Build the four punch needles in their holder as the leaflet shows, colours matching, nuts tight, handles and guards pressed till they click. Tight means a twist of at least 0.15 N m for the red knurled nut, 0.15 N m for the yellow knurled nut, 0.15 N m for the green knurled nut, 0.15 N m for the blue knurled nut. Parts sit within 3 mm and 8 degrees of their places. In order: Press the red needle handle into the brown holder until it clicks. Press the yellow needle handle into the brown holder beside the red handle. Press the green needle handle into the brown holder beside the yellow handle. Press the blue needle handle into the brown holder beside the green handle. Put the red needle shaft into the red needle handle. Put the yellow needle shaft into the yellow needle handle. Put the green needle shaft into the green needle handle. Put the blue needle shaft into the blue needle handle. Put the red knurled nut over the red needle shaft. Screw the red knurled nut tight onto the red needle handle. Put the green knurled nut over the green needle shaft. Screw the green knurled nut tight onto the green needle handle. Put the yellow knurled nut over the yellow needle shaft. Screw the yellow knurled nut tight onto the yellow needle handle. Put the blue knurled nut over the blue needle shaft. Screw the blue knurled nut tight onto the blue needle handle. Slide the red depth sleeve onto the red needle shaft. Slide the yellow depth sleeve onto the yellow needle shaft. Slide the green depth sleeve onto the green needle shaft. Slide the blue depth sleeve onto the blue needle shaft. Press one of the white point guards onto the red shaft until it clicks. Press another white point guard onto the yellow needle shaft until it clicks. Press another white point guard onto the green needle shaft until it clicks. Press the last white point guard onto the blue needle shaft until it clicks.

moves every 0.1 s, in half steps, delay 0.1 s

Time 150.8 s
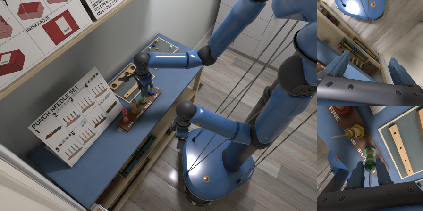C556 R486756443500600500435500576030e565700455 L530743367500600500498500400094e605706350

R500498500500392500500
R500500500500392500500
R500500500500392500500
R502500500500392500500
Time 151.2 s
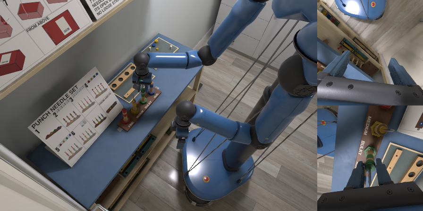C556 R486755443500600500400500503030e565699455 L530743367500600500498500400094e605706350

R502500500500392500500
R500500500500392500500
R500498500500392500500
R500498500500392500500
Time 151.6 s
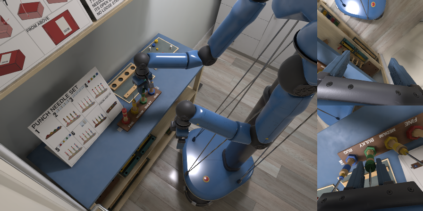C556 R486756443500600500431500427030e565700455 L530743367500600500498500400094e605706350

R500500500500392500500
R500500500500392500500
R500500500500390500500
R500500500500392500500
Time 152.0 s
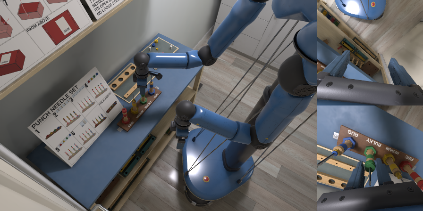C556 R486755443500600500508500400030e565700455 L530743367500600500498500400094e605706350

R500500500500392500500
R502498500500392500500
R502498500500392500500
R500500500500392500500
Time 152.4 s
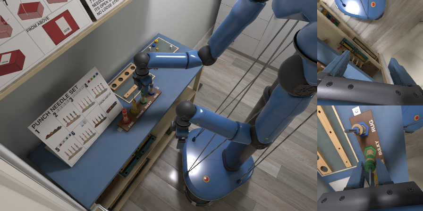C556 R486755443500600500579500439030e565700455 L530743367500600500498500400094e605706350

R500500500500392500500
R500500500500392502500
R500500500500392502500
R500500500502392500500
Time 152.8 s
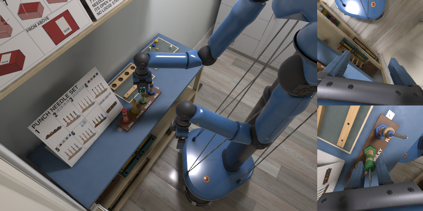C556 R486755443500600499598500518030e565700455 L530743367500600500498500400094e605706350

R500498500502392500500
R500498500500392500500
R500500500500392500500
R500500500500398500500
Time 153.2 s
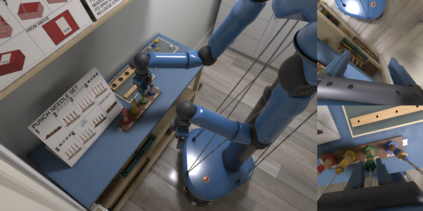C556 R486755443500600500553500585030e565700455 L530743367500600500498500400094e605706350

R502500500500438500500
R502498500500480500500
hold
R500500500500500500482
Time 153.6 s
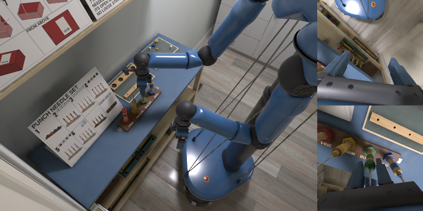C556 R486755443500600500506500600030e565700455 L530743367500600500498500400094e605706350

hold
hold
hold
hold
hold
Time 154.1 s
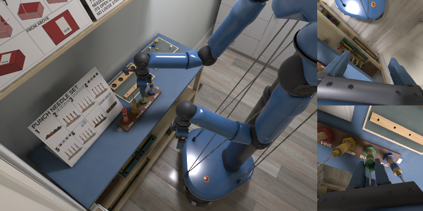C556 R486755443500600500506500600024e565700455 L530743367500600500498500400094e605706350

R500500500500508500500
R500500500500546500500
R500500500500588500500
R500500502500606500500
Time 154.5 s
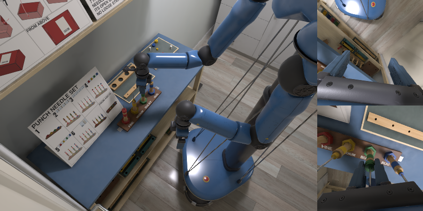C556 R486755443500600500522500598024e565700455 L530743367500600500498500400094e605706350

R500500502500608500500
R500500502500608500500
R500500502500608500500
R500500502500608500500
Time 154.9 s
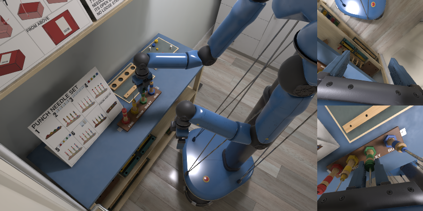C556 R486756443500600500586500550024e565699455 L530743367500600500498500400094e605706350

R500500502500608500500
R500500502500608500500
R500500502500608500500
R502500502500608500500
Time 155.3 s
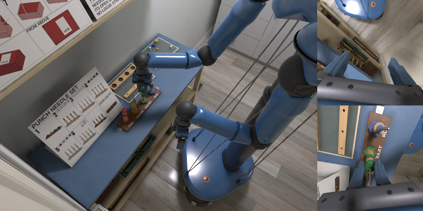C556 R486756443500600500595500470024e565699455 L530743367500600500498500400094e605706350

R502500502500608500500
R502500502500608500500
R502500502502608500500
R502500500502608500500
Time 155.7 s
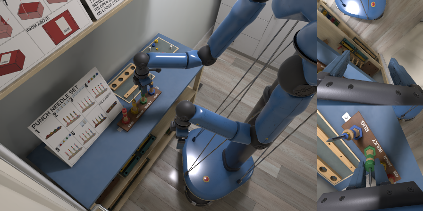C556 R486756443500600499541499409024e565700455 L530743367500600500498500400094e605706350

R502500500500610500500
R502500502500608500500
R502500500500608500500
R502500500500608500500
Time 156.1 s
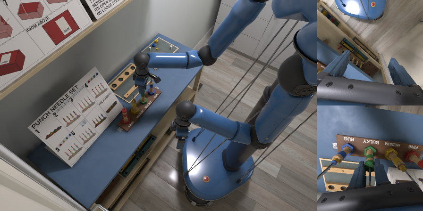C556 R486756443500600500460500408024e565700455 L530743367500600500498500400094e605706350

R502500500500608500500
R502500500500608500500
R502500500500608500500
R502500500500608500500
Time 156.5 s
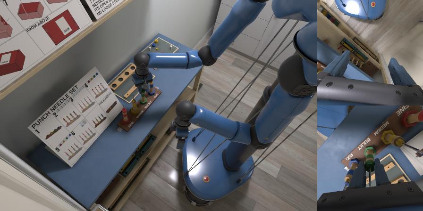C556 R486756443499600500405499468024e566700455 L530743367500600500498500400094e605706350

R500500500500610500500
R500500500498608500500
R500500500498608500500
R500500500500608500500
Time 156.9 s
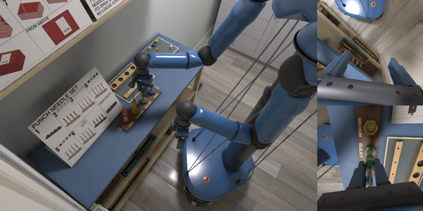C556 R486756443500600500413500549024e566700455 L530743367500600500498500400094e605706350

R500500500500602500500
R500500500500562500500
R500500500500520500500
hold
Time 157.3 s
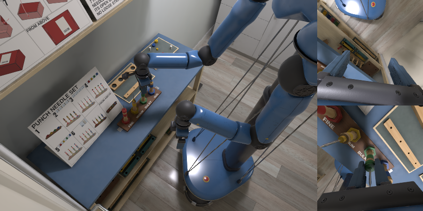C556 R486756443500600500463500593024e566700455 L530743367500600500498500400094e605706350

hold
R500500500500500500510
R500500500500500500507
hold
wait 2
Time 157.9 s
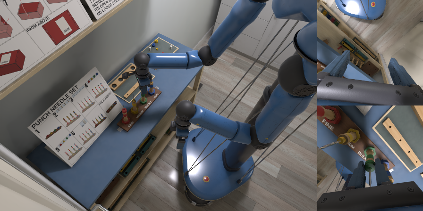C556 R486756443500600500465500594033e565700455 L530743367500600500498500400094e605706350

hold
R500498500500476500500
R500498500500436500500
R500498500500408500500
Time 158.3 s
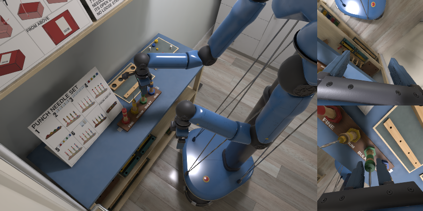C556 R486756443500600500458500591031e565700455 L530743367500600500498500400094e605706350

R500500500500400500500
R500500500500398500500
R500500500500398500500
R500500500500398500500
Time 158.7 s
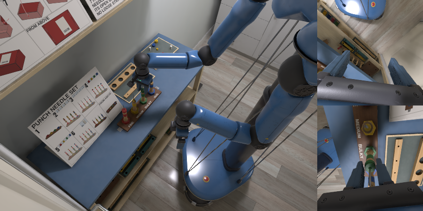C556 R486756443500600500407500538031e565700455 L530743367500600500498500400094e605706350

R502500500500398500500
R502498500500400500500
R500498500500400500500
R500500500500398500500
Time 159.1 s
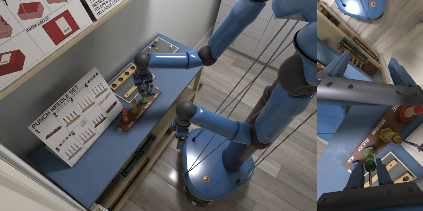C556 R486756443500600500408500462031e566700455 L530743367500600500498500400094e605706350

R500500500500398500500
R500500500500400500500
R500500500500400500500
R500500500502398500500
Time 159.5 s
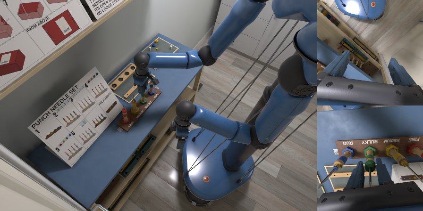C556 R486756443500600499462499408031e565700455 L530743367500600500498500400094e605706350

R500498500502398500500
R500498500500398500500
R500500500500398500500
R500500500500398500500
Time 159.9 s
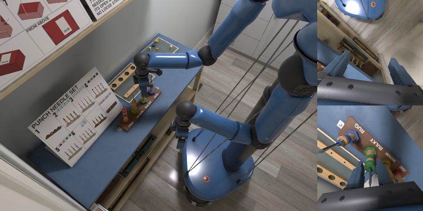C556 R486756443500600500539500408031e565700455 L530743367500600500498500400094e605706350

R502500500500400500500
R502498500500400500500
R500498500500398500500
R500500500500422500500
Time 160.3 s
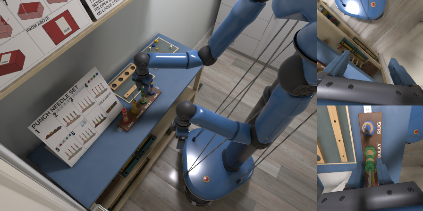C556 R486756443500600500592500462031e565700455 L530743367500600500498500400094e605706350

R500500500500464500500
hold
hold
R500500500500500500481
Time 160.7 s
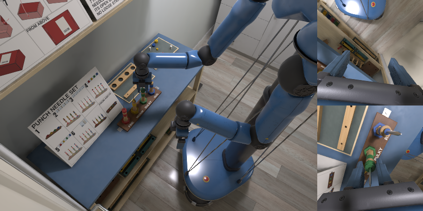C556 R486756443500600500600500497031e565700455 L530743367500600500498500400094e605706350

hold
hold
hold
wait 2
R500498500500526500500
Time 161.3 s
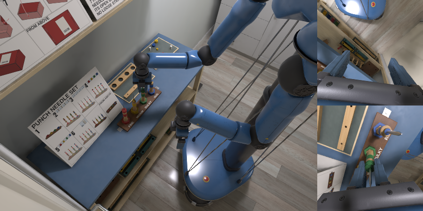C556 R486756443500600500600500497022e565699455 L530743367500600500498500400094e605706350

R500500500500568500500
R500500500500596500500
R500500500500604500500
R500500500500606500500
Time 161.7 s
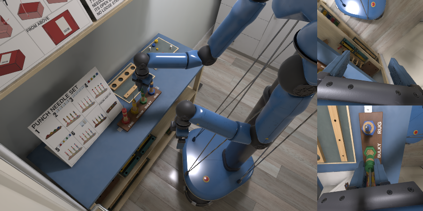C556 R486756443500600500584500445022e565699455 L530743367500600500498500400094e605706350

R500500500500606500500
R500500500500606500500
R500500500500606500500
R500500500500606500500
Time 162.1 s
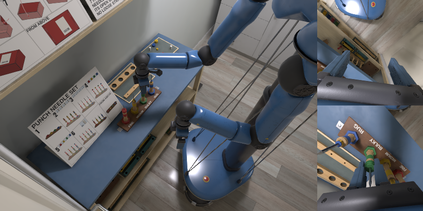C556 R486756443500600500517500401022e565700455 L530743367500600500498500400094e605706350

R500500500500606500500
R500500500500606500500
R500500502500606500500
R500500502500606500500
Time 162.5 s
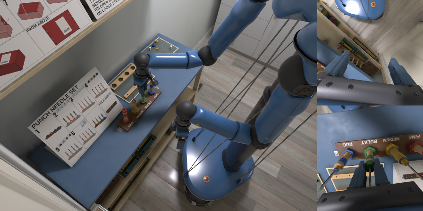C556 R486756443500600500440500420022e565700455 L530743367500600500498500400094e605706350

R500500502500606500500
R500500500500606500500
R500500500500606500500
R500500502500582500500
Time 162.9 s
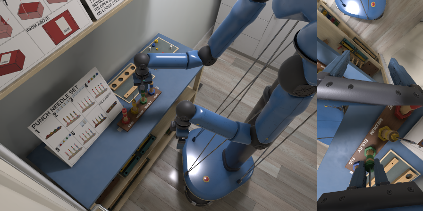C556 R486756443500600500401500489022e565700455 L530743367500600500498500400094e605706350

R502500502500538500500
R502500502500512500500
hold
hold
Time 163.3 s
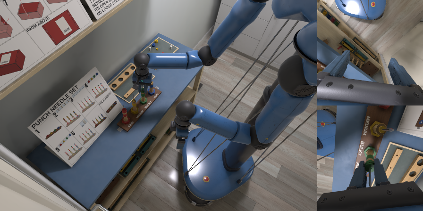C556 R486756443500600500401500516022e565700455 L530743367500600500498500400094e605706350

R500500500500502500519
hold
hold
hold
hold
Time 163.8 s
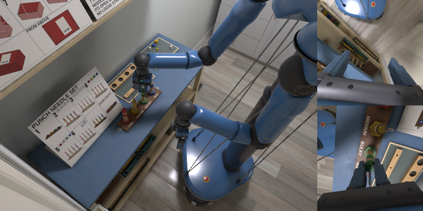C556 R486756443500600500401500516030e565700455 L530743367500600500498500400094e605706350

hold
R502498500
hold
hold
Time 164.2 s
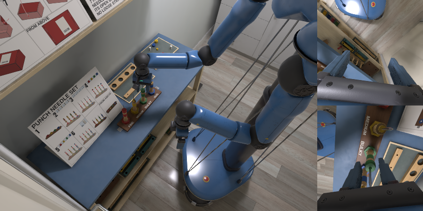C556 R486756443500600500401500517041e566700455 L530743367500600500498500400094e605706350

R500500500
hold
R500484502500496500500
R499456508500488500500
R497434524500478500500
R496424546500472500500
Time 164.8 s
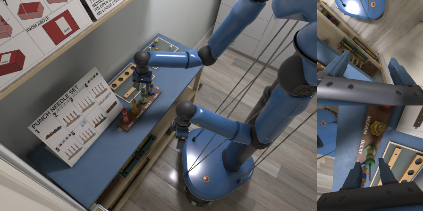C556 R486752444500600500401500512041e565700455 L530743367500600500498500400094e605706350

R494434568500470500500
R492454588500468498500
R492476600500468498500
R491494604500468500500
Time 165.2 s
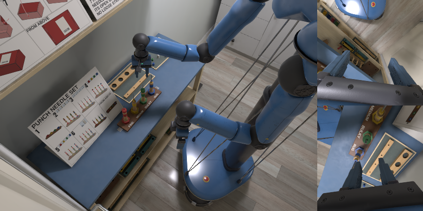C556 R485737458500600500401500489041e563698459 L530743367500600500498500400094e605706350

R491502606500468500500
R493506606502468500500
R497508605502468500500
R499508605502468500500
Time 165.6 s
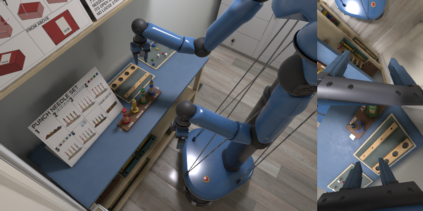C556 R483737482500600499406499465041e560697468 L530743367500600500498500400094e605706350

R507508604502468500500
R516506603502468500500
R526504601500468500500
R535504598500468500500
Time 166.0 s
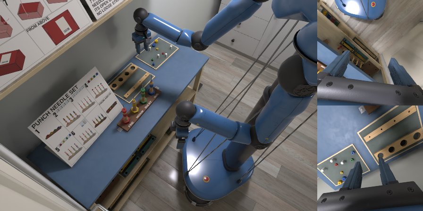C556 R485739506500600500418500443041e558695476 L530743367500600500498500400094e605706350

R539504598502470500500
R537506598502470500500
R535506598500468500500
R530506599502468500500
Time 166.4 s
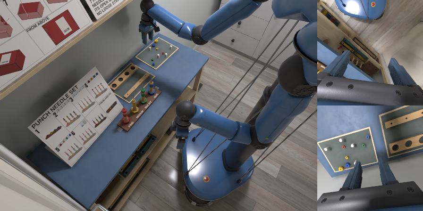C556 R493740528500600499434499425041e560693485 L530743367500600500498500400094e605706350

R528508601502468500500
R528508601500468500500
R528508601502468500500
R526508601502468500500
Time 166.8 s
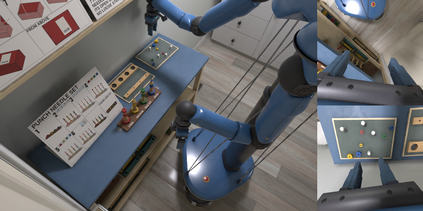C556 R500742550500600499455499411041e559688497 L530743367500600500498500400094e605706350

R524506590502472500500
R518504573502478500500
R512504546502486500500
R505500519500494500500
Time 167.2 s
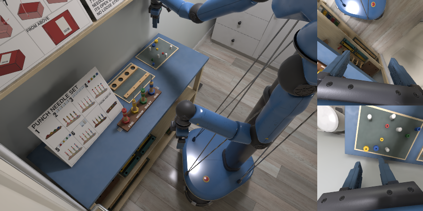C556 R505744570500600499475499403041e557678510 L530743367500600500498500400094e605706350

hold
R498498500502500500500
hold
hold
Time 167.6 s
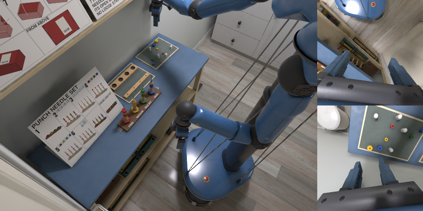C556 R506744573500600500478500403041e557676512 L530743367500600500498500400094e605706350

R500504498 L500502500
R500514498e500514500 L500514500e500514500
R500526500e500530500 L500528500e500530500
R500538500e500538502 L500540500e500540500
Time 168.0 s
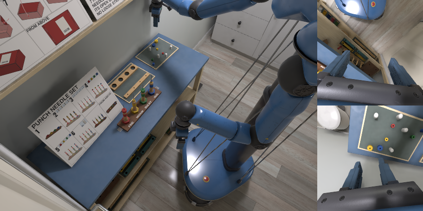C556 R506746573500600500478500403041e557678512 L530744367500600500498500400094e605707350

R500548500e498538502 L500548500e502540498
R500550500e498538502 L500548500e504540499
R500542500e500538502 L500542500e502540500
R500536500e500538500 L502538500e500540500
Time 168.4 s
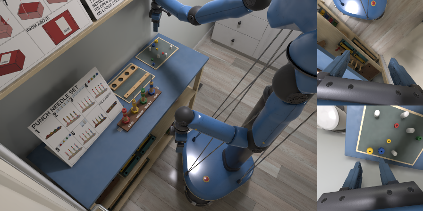C556 R506756573500600500478500403041e557686512 L530755367500600500498500400094e605716350

R500536500e500540500 L502536500e500540500
R500538500e500540500 L500538500e500540500
R500538500e500540500 L500538500e500540500
R500538500e500540500 L500538498e500540500
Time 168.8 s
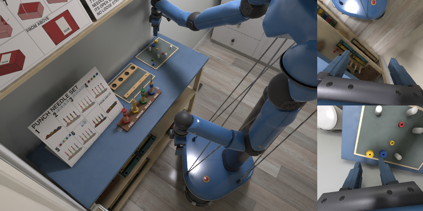C556 R506765573500600500478500403041e557695512 L530763367500600500498500400094e605725350

R500538500e500540500 L500538498e500540500
R500530500e500540500 L500530500e498540500
R500516500e500532498 L500518500e496530501
hold
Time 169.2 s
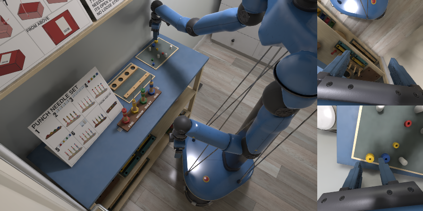C556 R506773573500600500478500403041e557704512 L530771367500600500498500400094e605734350

hold
R502500498
hold
hold
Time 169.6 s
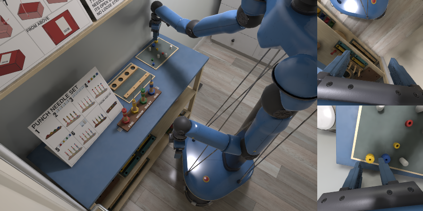C556 R506774573500600500478500403041e557706512 L530772367500600500498500400094e605736350

R500502500500508500492
R500504500500516500500
R502504500500524500500
R502504500500530500500
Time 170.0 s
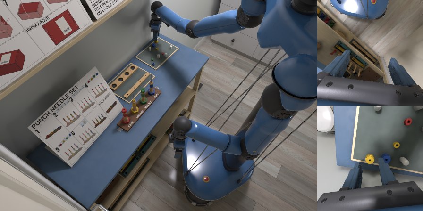C556 R506774573500600500472500404041e557706512 L530772367500600500498500400094e605736350

R502504498500528500500
R502502498500520500500
R500502500500510500500
R500500500
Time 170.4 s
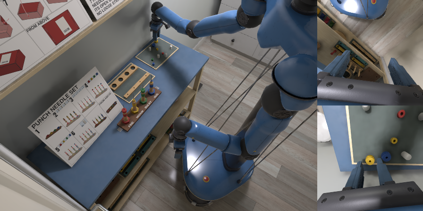C556 R506775573500600500453500412033e557706511 L530772367500600500498500400094e605736350

hold
R500502500
R500518500
R500532500
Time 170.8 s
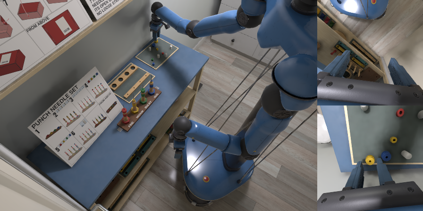C556 R506775573500600500452500412033e557706511 L530772367500600500498500400094e605736350

R500534500
R500528500
R502516498
R500504500500500500500
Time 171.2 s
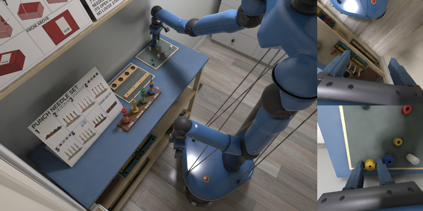C556 R506782573500600500452500412033e556704513 L530772367500600500498500400094e605736350

hold
R500498500500500500467
hold
hold
